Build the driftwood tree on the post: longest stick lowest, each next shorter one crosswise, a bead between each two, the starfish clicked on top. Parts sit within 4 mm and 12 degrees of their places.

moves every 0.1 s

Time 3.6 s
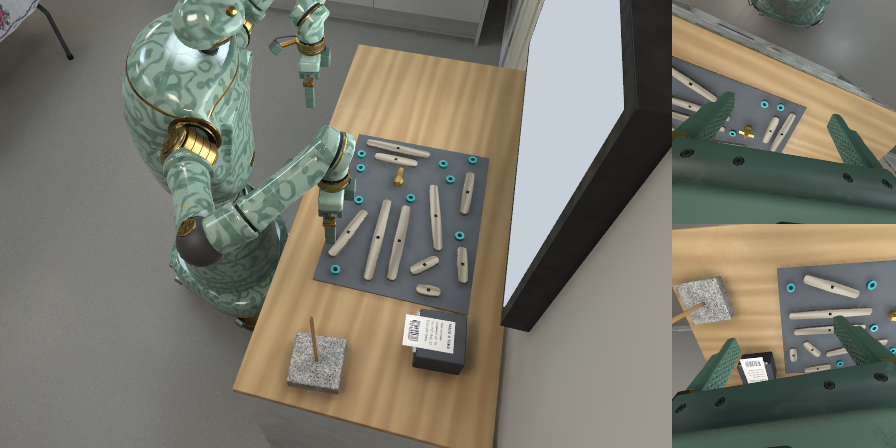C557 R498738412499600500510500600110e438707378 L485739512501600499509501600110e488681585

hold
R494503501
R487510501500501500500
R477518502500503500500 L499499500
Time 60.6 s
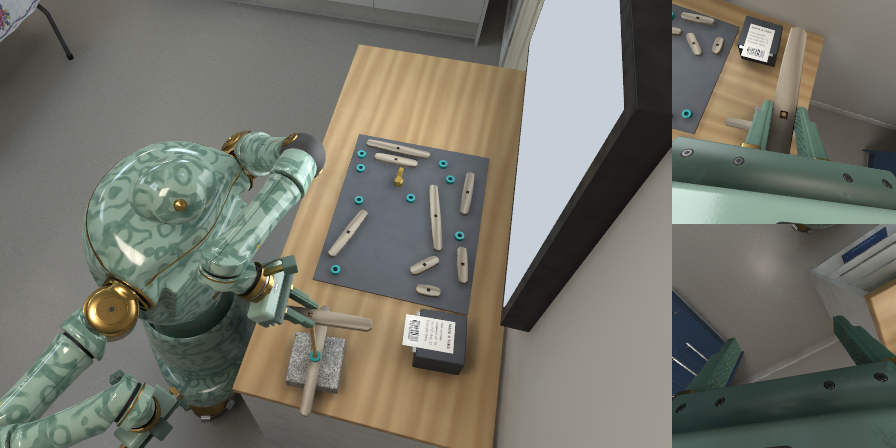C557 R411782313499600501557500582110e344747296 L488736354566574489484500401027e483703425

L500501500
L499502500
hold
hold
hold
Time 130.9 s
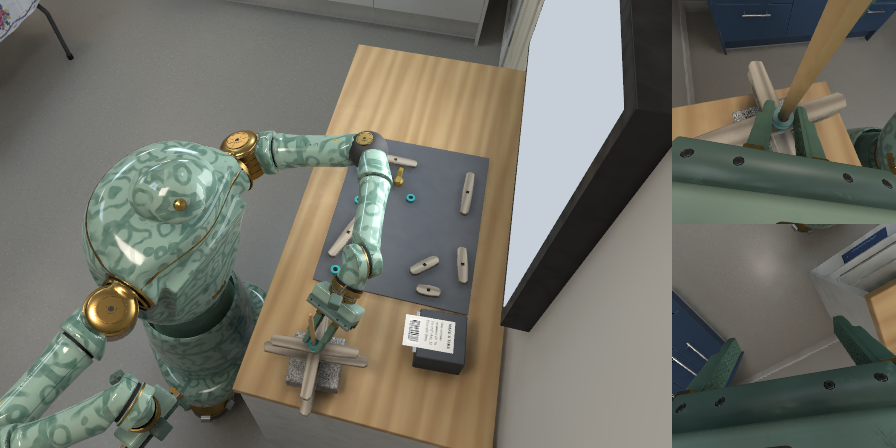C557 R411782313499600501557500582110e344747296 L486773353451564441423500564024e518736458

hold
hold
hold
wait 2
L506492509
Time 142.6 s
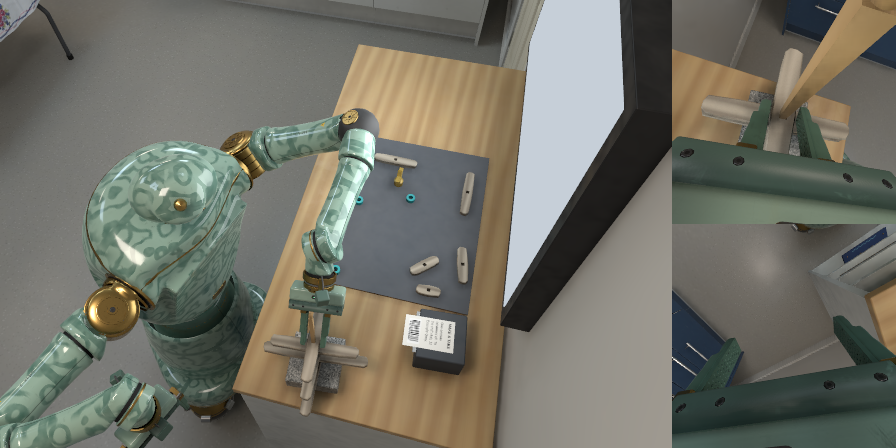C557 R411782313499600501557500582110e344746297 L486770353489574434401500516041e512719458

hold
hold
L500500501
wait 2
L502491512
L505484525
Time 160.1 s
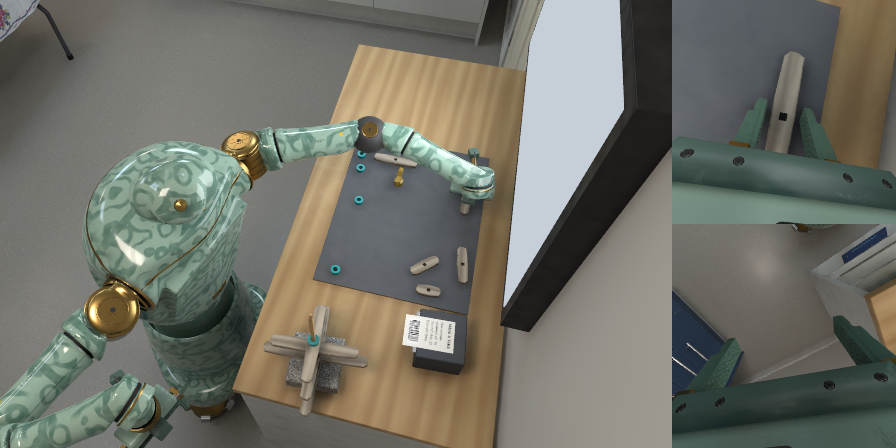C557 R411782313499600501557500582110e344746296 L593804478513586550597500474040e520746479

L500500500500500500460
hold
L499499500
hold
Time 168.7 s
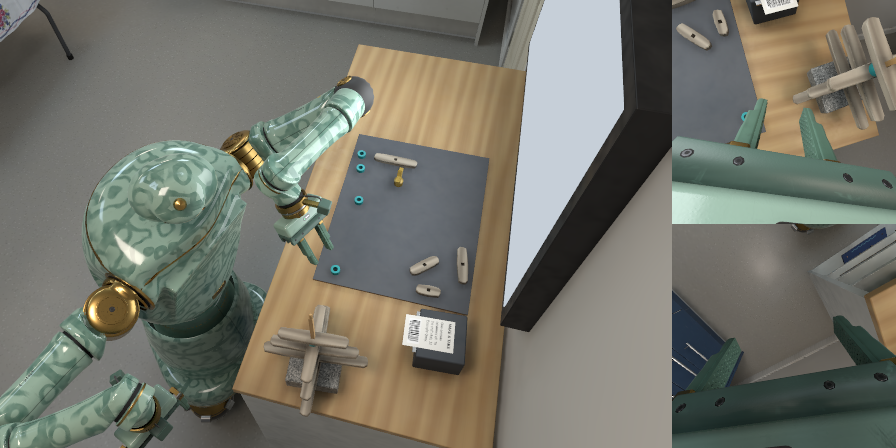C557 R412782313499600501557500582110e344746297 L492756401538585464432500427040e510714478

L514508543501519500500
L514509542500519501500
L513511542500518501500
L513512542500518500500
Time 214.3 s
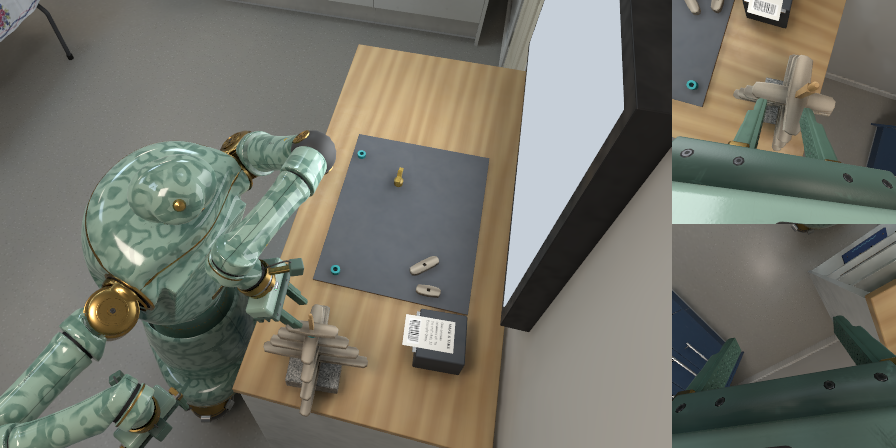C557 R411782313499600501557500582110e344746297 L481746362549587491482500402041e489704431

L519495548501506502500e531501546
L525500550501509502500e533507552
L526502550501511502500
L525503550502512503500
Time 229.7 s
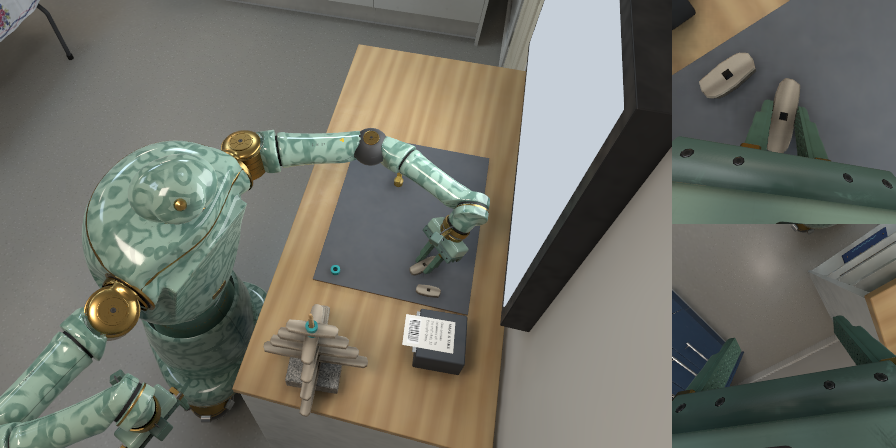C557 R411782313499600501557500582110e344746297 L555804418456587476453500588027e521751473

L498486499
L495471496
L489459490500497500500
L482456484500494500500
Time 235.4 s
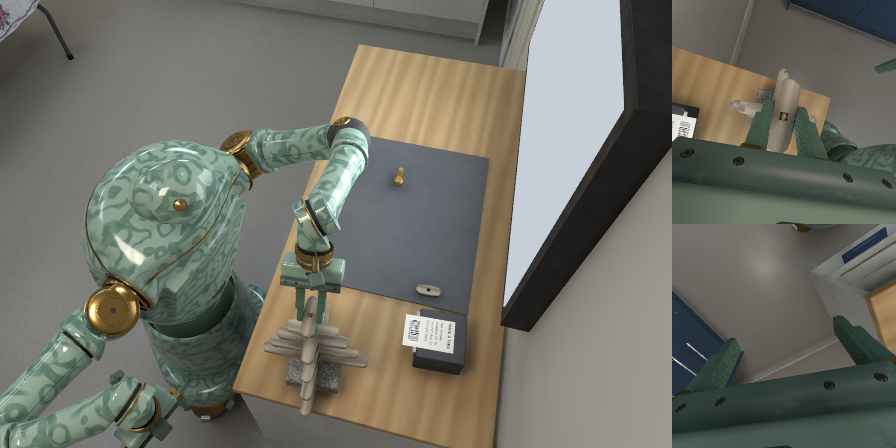C557 R411782313499600501557500582110e344746297 L486737353492587451401500517027e507714447

L499523501
L499524501
L499517500
L499508500
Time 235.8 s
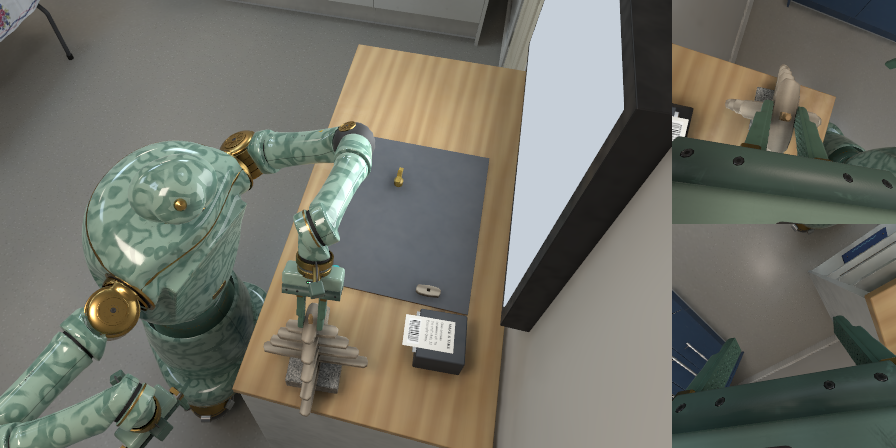C557 R412782313499600501557500582110e344746297 L486746353492587451401500517027e509719447

L499502501
hold
hold
L500499500
hold
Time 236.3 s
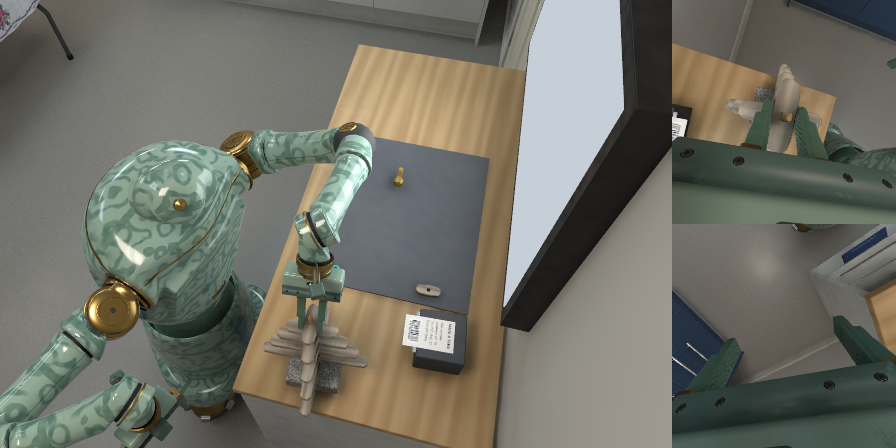C557 R411782313499600501557500582110e344746297 L486746353492587451401500517027e510719447

hold
L499499501
L499499501500500500513
hold
hold
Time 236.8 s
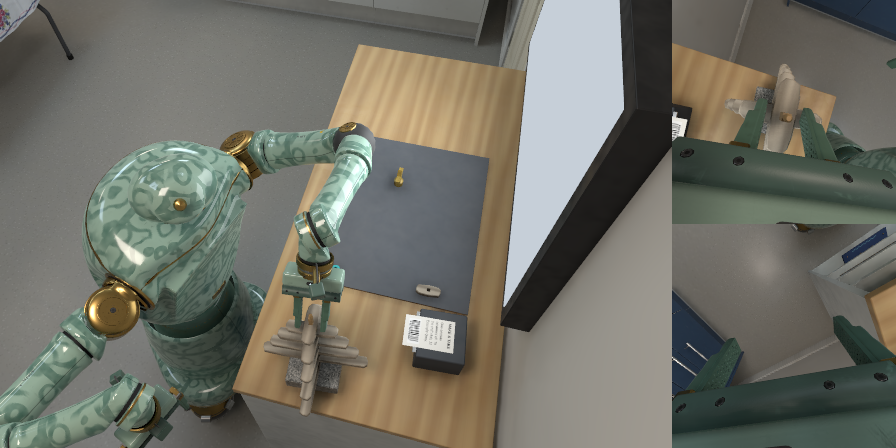C557 R411782313499600501557500582110e344746297 L486746353492587451401500517040e509719447

hold
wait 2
L501492512
L503484525
L506481539500501500500
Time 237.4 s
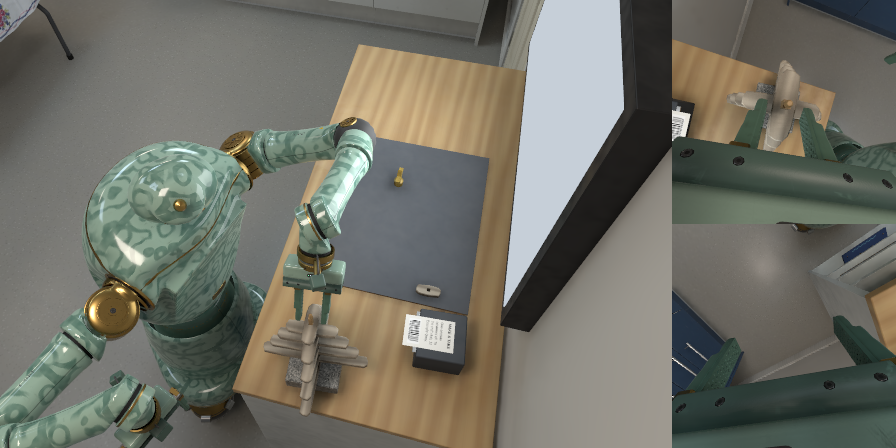C557 R411782313499600501557500582110e344746297 L487743358492587451401500517040e510718452

L508485547500503500500
L509495551500506500500
L510506553501510500500
L509519551501512501500
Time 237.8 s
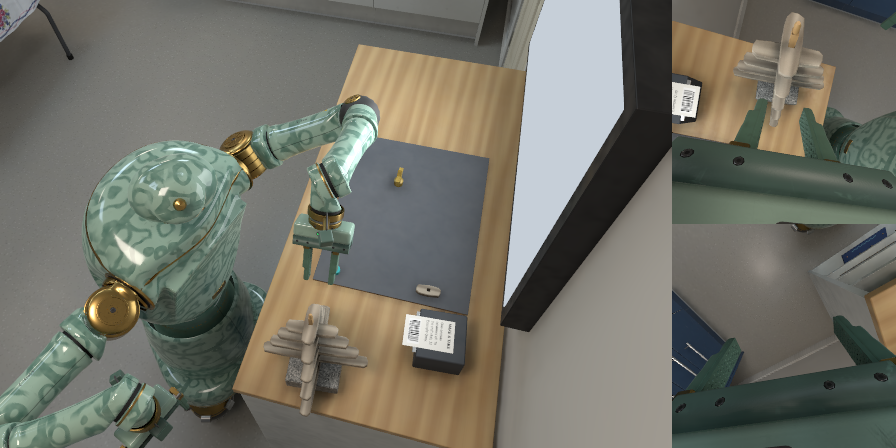C557 R411782313499600501557500582110e344745297 L491741379488586451403500525040e513720471

L508529547500512501500
L507537541500512500500
L506541538501513500500
L505545535501513500500
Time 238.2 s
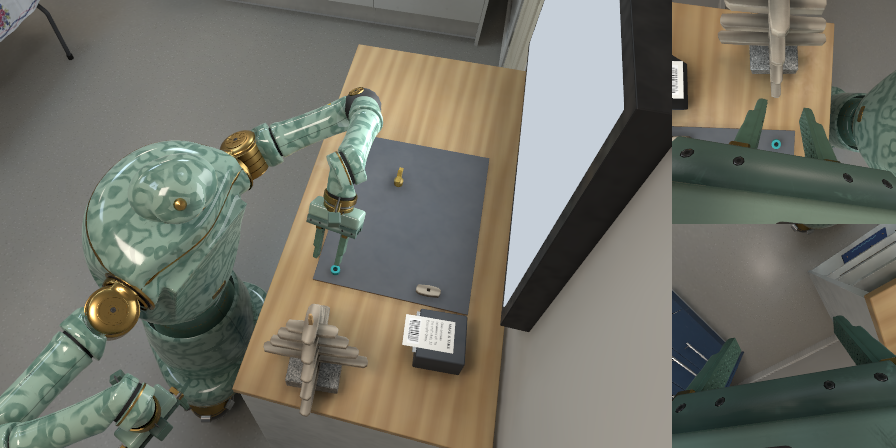C557 R411782313499600501557500582110e344745297 L494755397479586454409501542040e515733490

L505546533501512500500
L504547531501512500500
L504547528501512500500
L503548523501511500500
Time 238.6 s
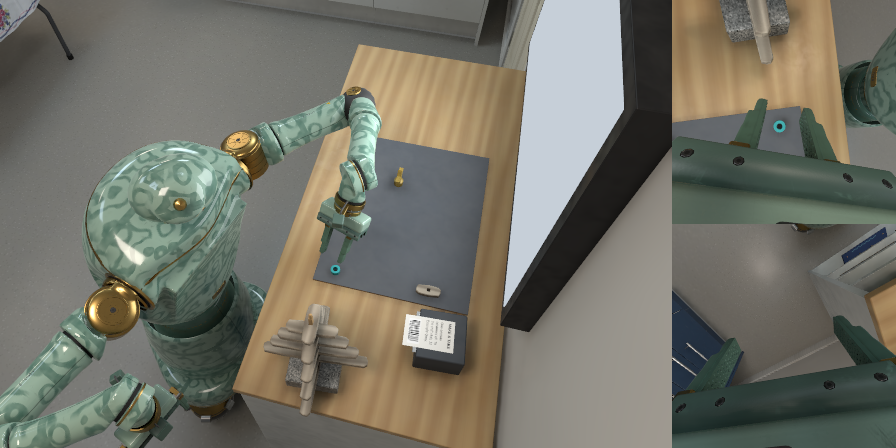C557 R411782313499600501557500582110e344746297 L497776410472587459418501557040e513745503

L502545518500510500500e493516516
L501537512500506500500
L500526506500503500500
L500514502
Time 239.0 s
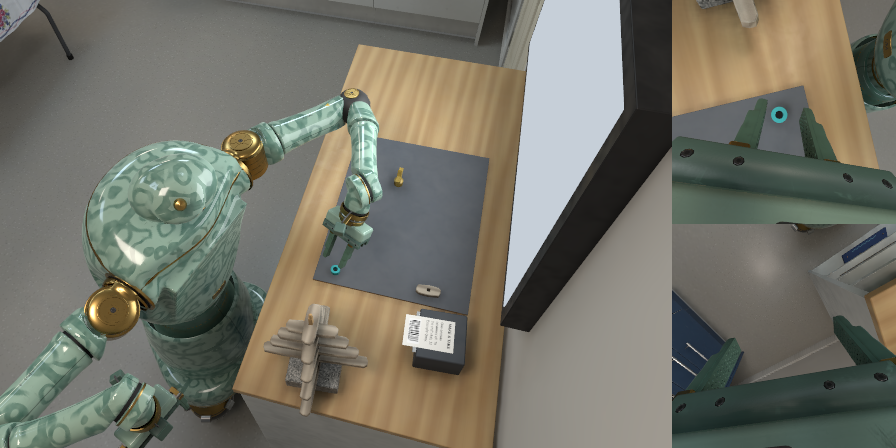C557 R411782313499600501557500582110e344746297 L498792415468586461424500565040e510751508

hold
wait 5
L500500500
hold
hold
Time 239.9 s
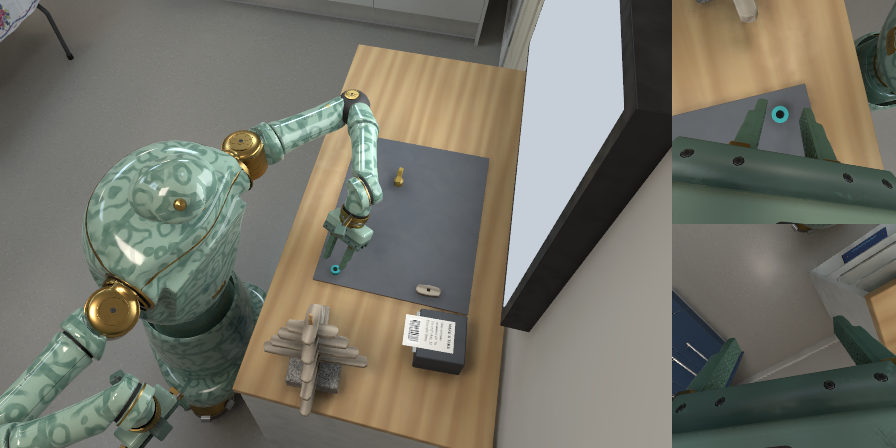C557 R411782313499600501557500582110e344746297 L498793415468587462424500565040e510751508

L500499500
L500501500
L499513500
L498525500
L498527501
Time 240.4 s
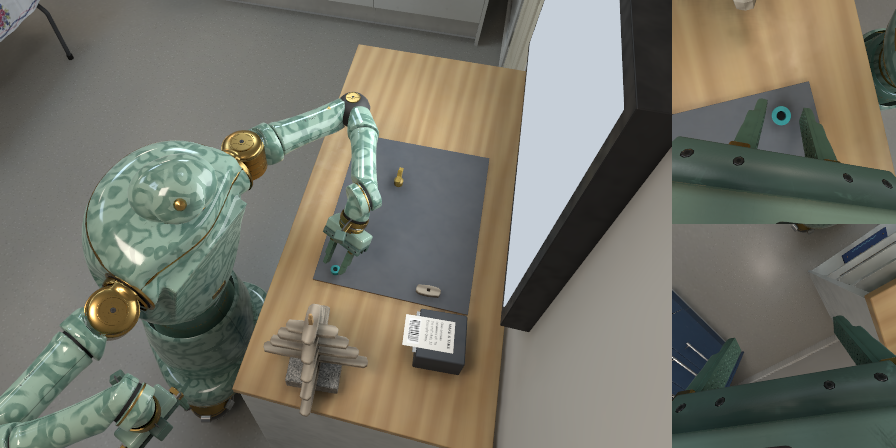C557 R411782313499600501557500582110e344746297 L498800415467587462424500565040e510753508

L499522501
L500512501
hold
hold
L499499500
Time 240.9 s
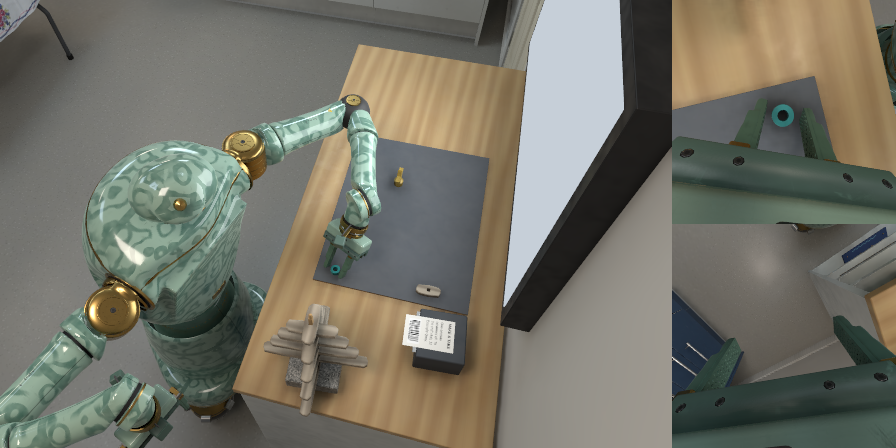C557 R411782313499600501557500582110e344746297 L498805415468587462424500565040e510756508

L499499500500500500460
hold
hold
hold
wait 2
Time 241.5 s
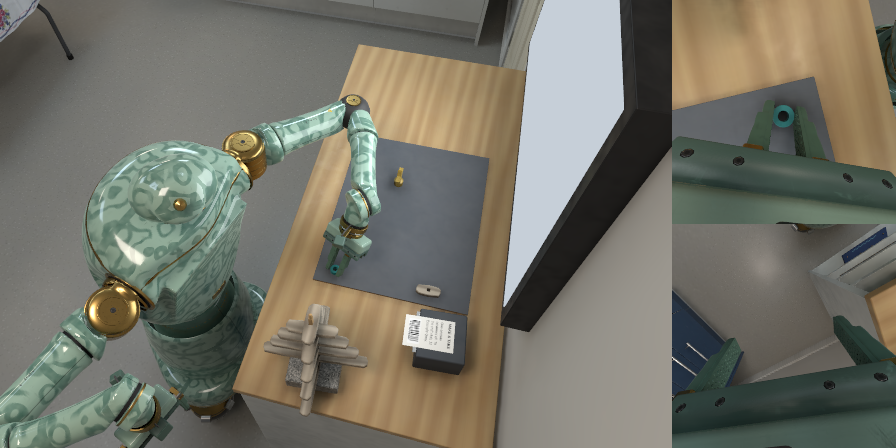C557 R411782313499600501557500582110e344746297 L498804415468587462424500565024e510756508

L500486498
L500471496500499500500
L498460490500496500500
L497455484500491500500e506480487
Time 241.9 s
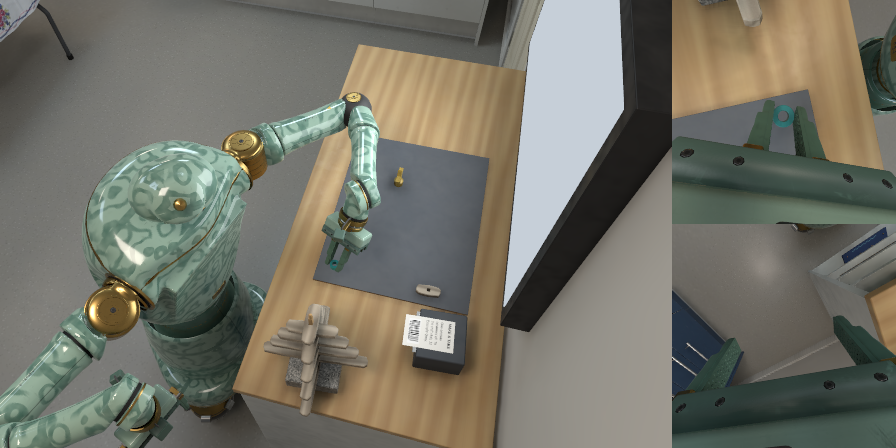C557 R411782313499600501557500582110e344746297 L497792412469587460421500562024e511752507

L497455478500486500500
L496457474500483500500
L495459472500482500500
L495460471500482500500
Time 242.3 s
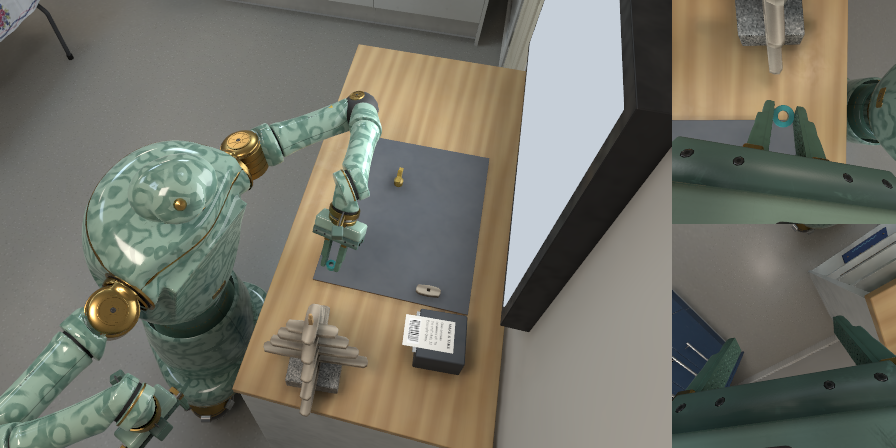C557 R411782313499600501557500582110e344746297 L495773401480587455409500540024e515743498

L496460470500481500500
L496460470499481500500
L495460470499481500500
L495460470500481499500
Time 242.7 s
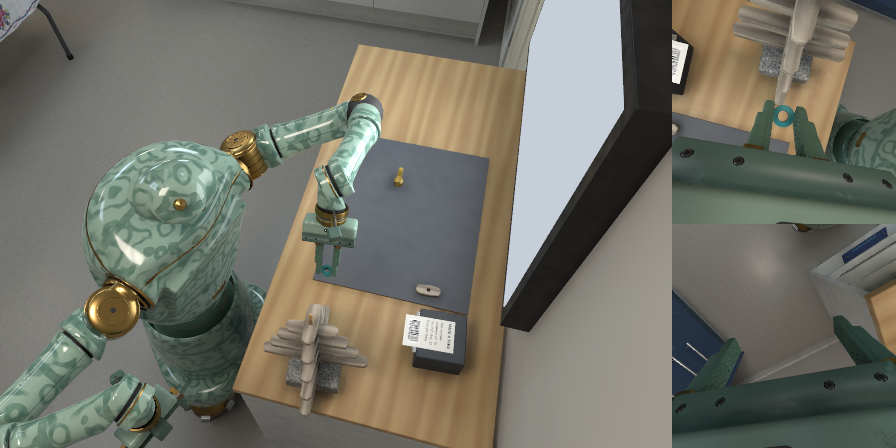C557 R411782313499600501557500582110e344746297 L493756388493587451401500514024e517732484

L496460470500482499500e492464465
L496461471499482500500e488464468
L496460471499481500500e485465469
L496460470500481499500e482467464
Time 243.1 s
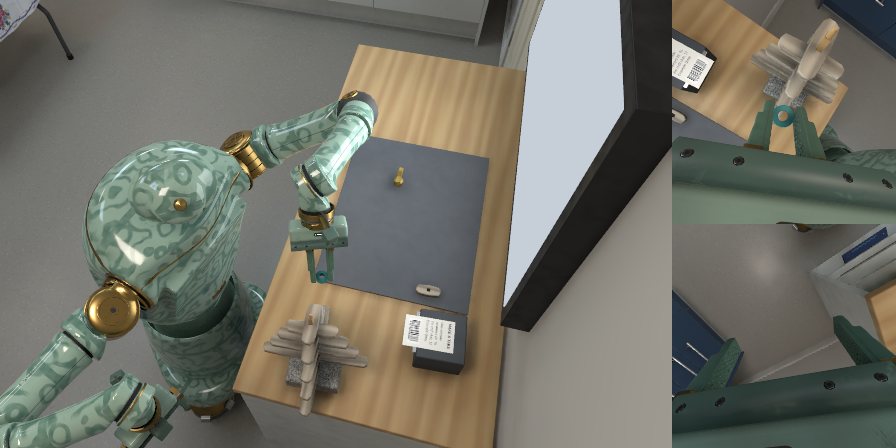C557 R411782313499600501557500582110e344746297 L491739375507587451401500486024e512717469

L494463467500482499500e478468462
L493468464499484499500
L493480462499489499500
L493493462499494499500
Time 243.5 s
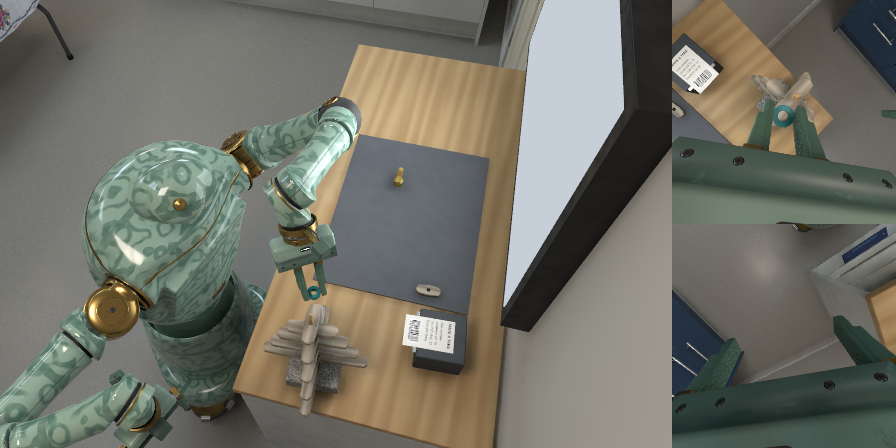C557 R411782313499600501557500582110e344746297 L488729360517587454406500466024e502705452

L495505471499498500500
L496511483
L498509494
hold
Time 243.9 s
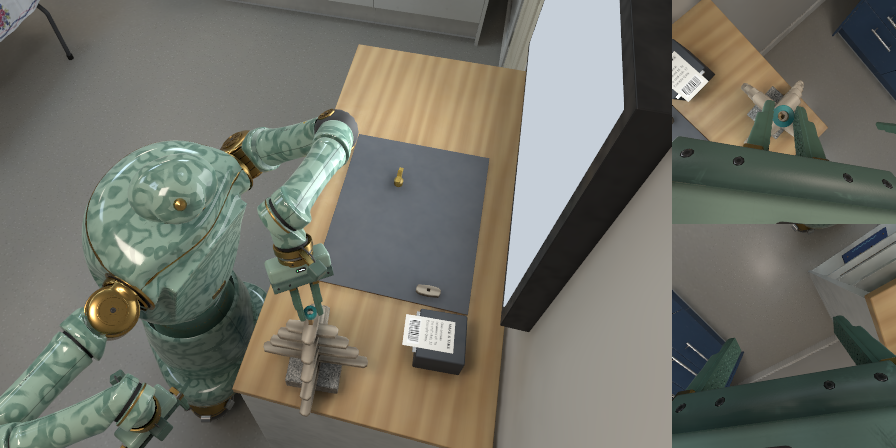C557 R411782313499600501557500582110e344746297 L487732353517587453406500465024e500706444

L500500501
hold
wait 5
L499502501
L498505501
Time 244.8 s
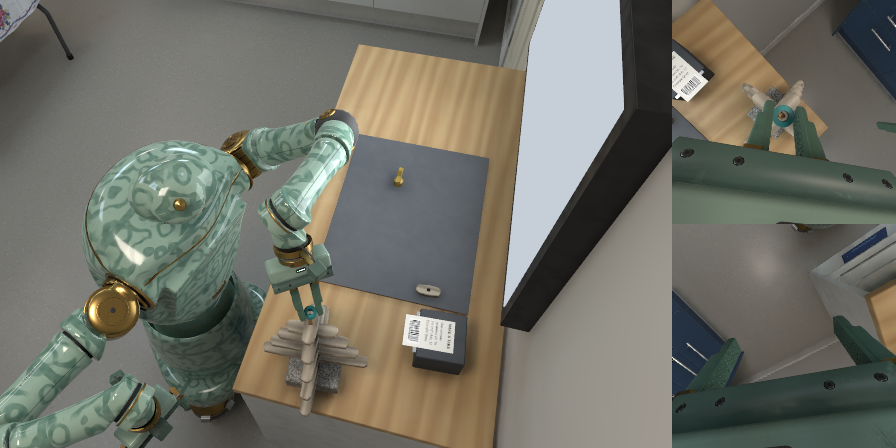C557 R411782313499600501557500582110e344746297 L487732353517587453406500466024e500706445

L498509501
L499511501
L499508501
hold
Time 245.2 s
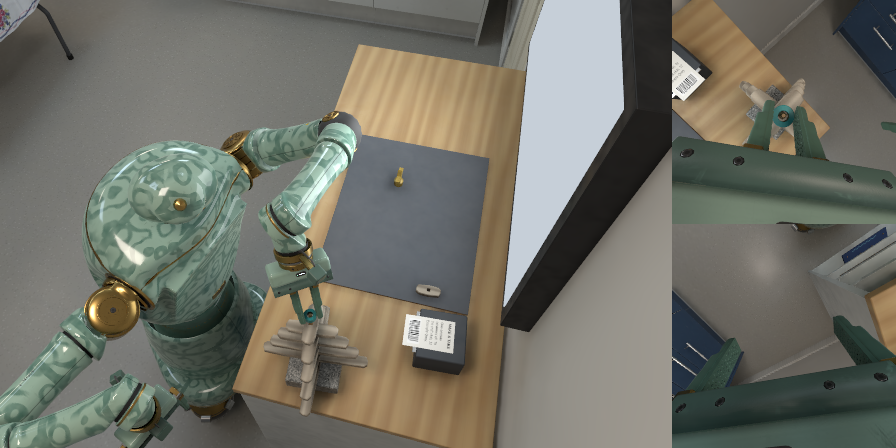C557 R411782313499600501557500582110e344746297 L487736353517587453406500465024e502708445

L499501500
L500501500
L500502500
L500503500
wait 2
L500501500
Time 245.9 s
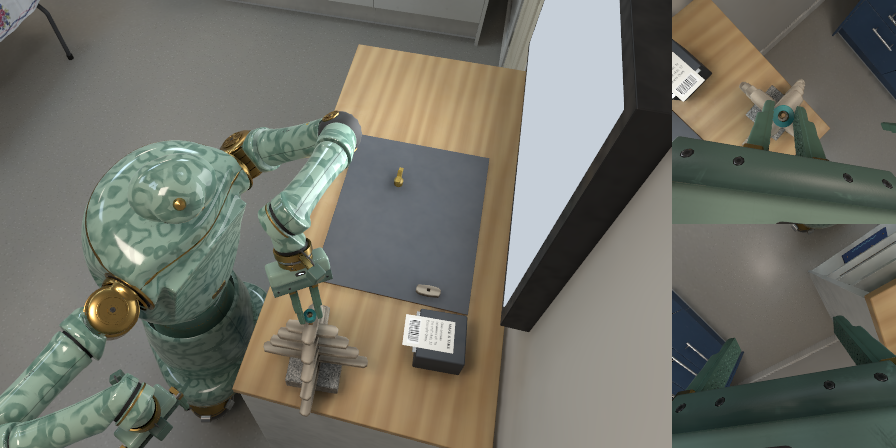C557 R411782313499600501557500582110e344745297 L486736353517586452406500466024e502708445

L500499500
hold
L500500501
hold
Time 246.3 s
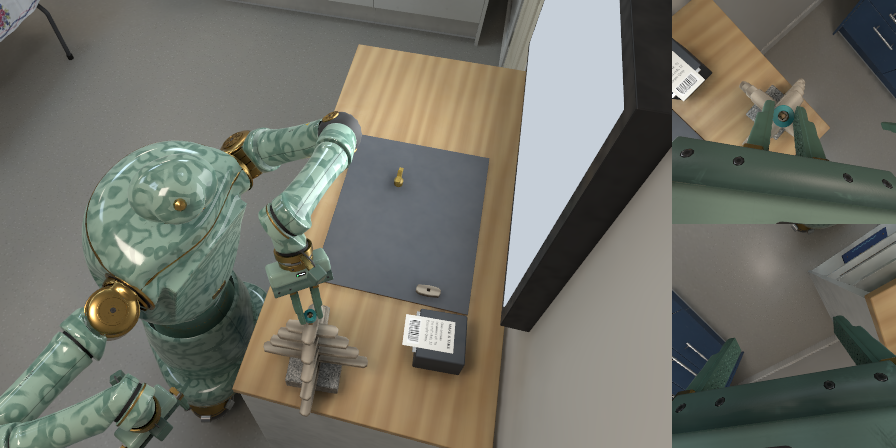C557 R411782313499600501557500582110e344746297 L487736353517587453406500466024e502708445

hold
L499501500
L499502500
hold
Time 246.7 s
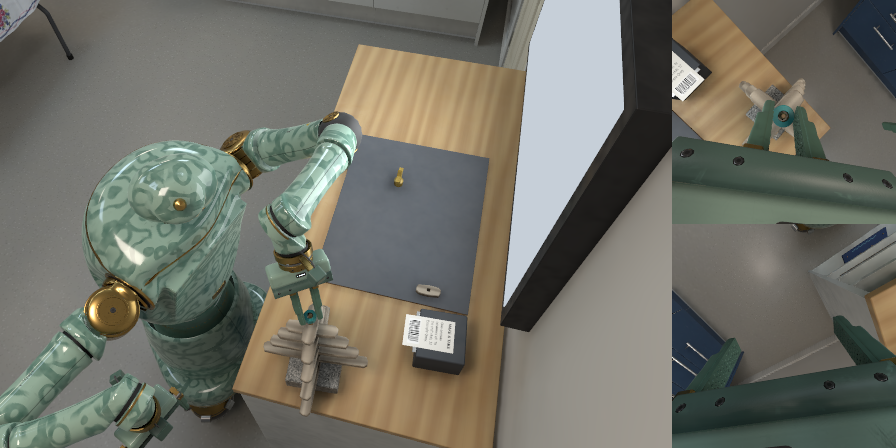C557 R411782313499600501557500582110e344746297 L487737353517587453406500466024e502708445

L500500501
hold
hold
L500508501
L500515501
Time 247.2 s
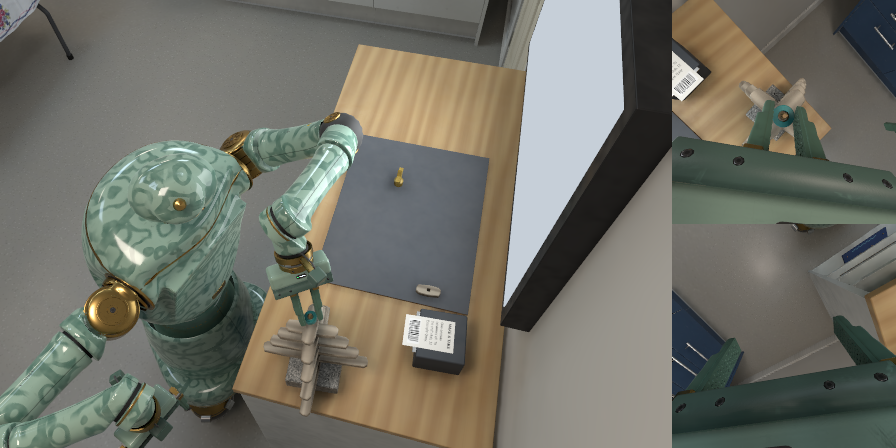C557 R411782313499600501557500582110e344745297 L487739353517586453406500465024e502709445

L500515500
L499511500
hold
hold
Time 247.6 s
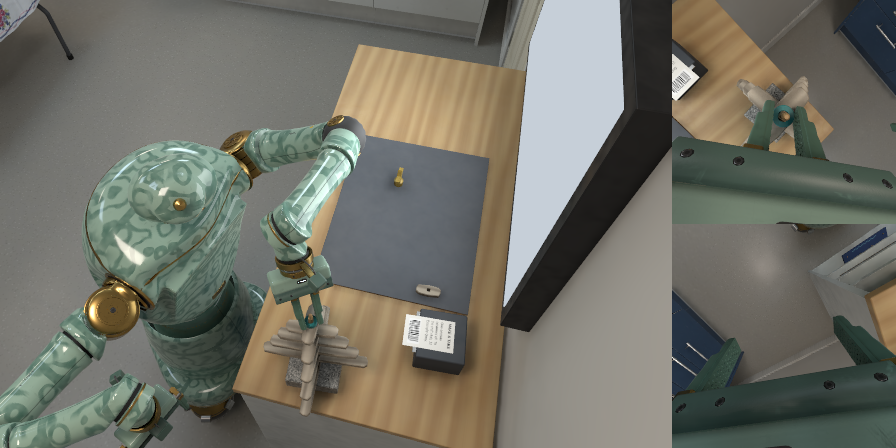C557 R411782313499600501557500582110e344745297 L487743353517586453406500466024e504711445

L500501501
hold
L500501501501500500517
hold
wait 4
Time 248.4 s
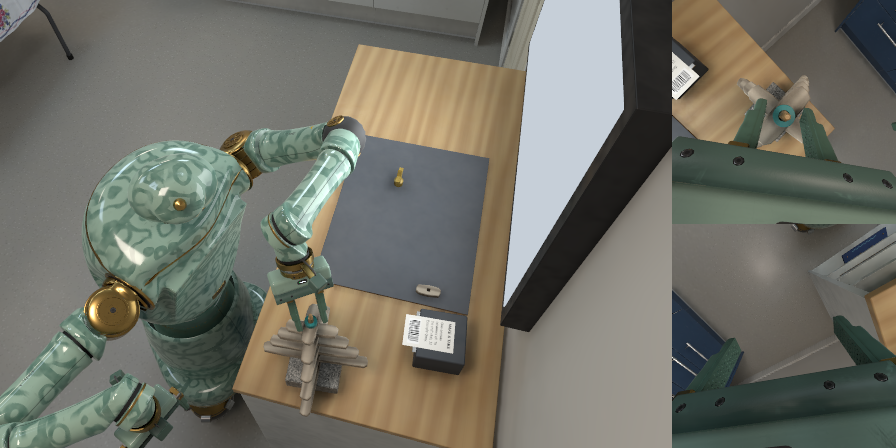C557 R411782313499600501557500582110e344746297 L487744353517587453406500466041e504711445

L496491511
L493484523
L497484535499499500500
L505491542500496500500
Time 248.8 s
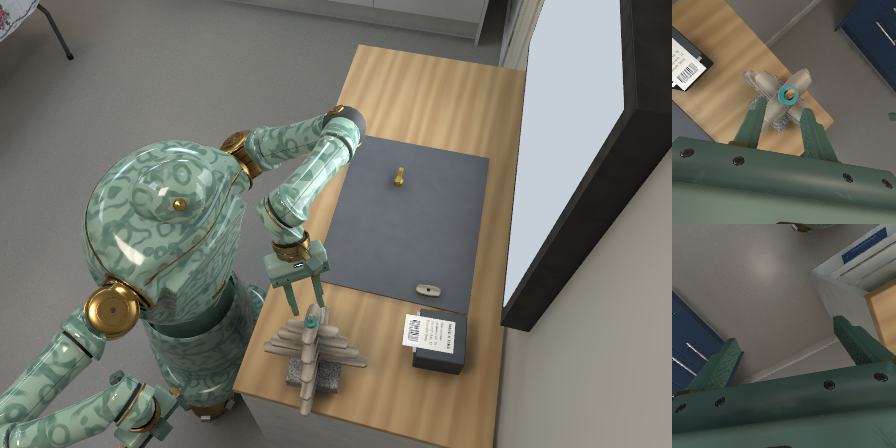C557 R411782313499600501557500582110e344745297 L485739362518587453406500465041e505709452

L519505542500492500500
L530518538501487500500
L538526532501484500500
L541528527501483500500
